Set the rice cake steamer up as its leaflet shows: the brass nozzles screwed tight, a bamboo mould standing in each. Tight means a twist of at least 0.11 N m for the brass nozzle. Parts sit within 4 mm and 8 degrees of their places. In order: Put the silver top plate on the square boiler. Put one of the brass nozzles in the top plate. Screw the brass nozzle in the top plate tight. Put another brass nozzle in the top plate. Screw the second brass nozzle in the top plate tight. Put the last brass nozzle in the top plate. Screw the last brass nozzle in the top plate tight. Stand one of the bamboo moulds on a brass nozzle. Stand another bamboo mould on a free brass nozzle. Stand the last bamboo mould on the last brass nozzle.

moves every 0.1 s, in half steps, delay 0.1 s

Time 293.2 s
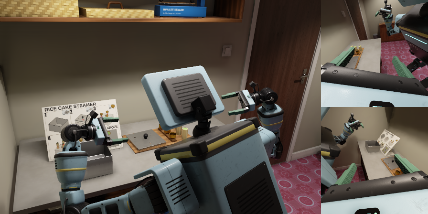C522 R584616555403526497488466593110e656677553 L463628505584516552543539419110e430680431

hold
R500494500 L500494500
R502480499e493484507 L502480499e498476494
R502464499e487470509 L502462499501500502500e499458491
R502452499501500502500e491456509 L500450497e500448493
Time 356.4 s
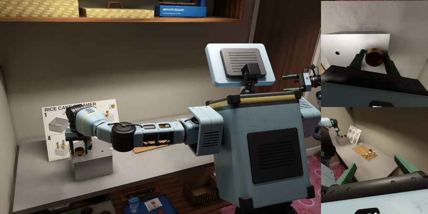C522 R673599599410526536526466590110e736661572 L405676530500600499402500482055e466625483

L500500500500492500500
L501500502500546500492
L500500500500588500500
L500500500500606497500
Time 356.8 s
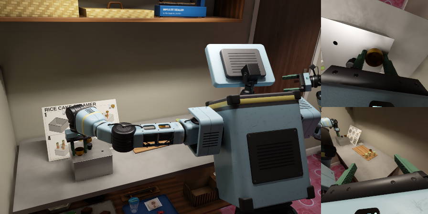C522 R673599599410526536526466590110e737661572 L405676530500600499407500462046e466625483

L500500500500608497500
L500500500500606497492
L500500500500606497500
L500500500500606497500
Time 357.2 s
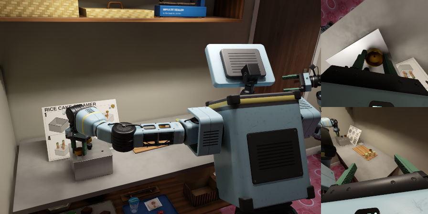C522 R673599599410526536526466590110e737661572 L405676530500600499409500541046e466625483

L500500500499608498500
Re499500498 L500500500499608498500e500508503
L500500500499606498500
L500500500499616498500
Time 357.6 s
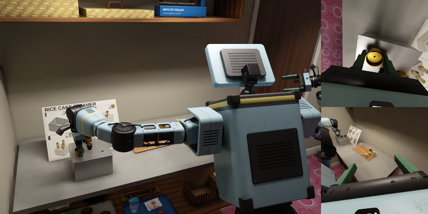C522 R673599599410526536526466590110e737661572 L405676530500600500464500593046e467625483

L500500500499612498500
L501500502499606498500
L501500502499608498500
L501500502499608498500
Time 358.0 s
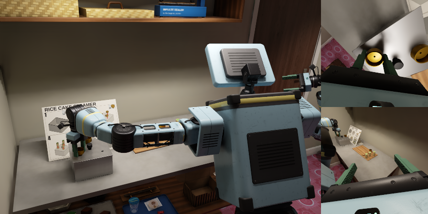C522 R673599599410526536526466590110e737661572 L405676530500600500547501588046e467625483

L501500502499606498500
L501500502499606498500
L500500503500608497500
L501500502500608497500
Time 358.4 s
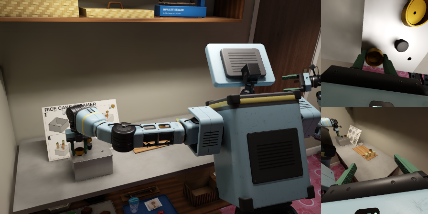C522 R673599599410526536526466590110e737661572 L405676530499600499597501526046e467625483

Re499500498 L501500502500608497500e500506503
L501500502499606496500
L501500502499612496500
L501500502500608497500
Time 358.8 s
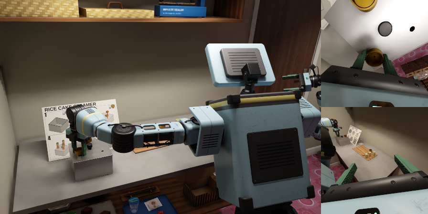C522 R673599599410526536526466590110e736661572 L405676530499600499585500448046e467625483

L501500502499606498500
L501500502498608497500
L501500502498608497500
L501502502499606498500
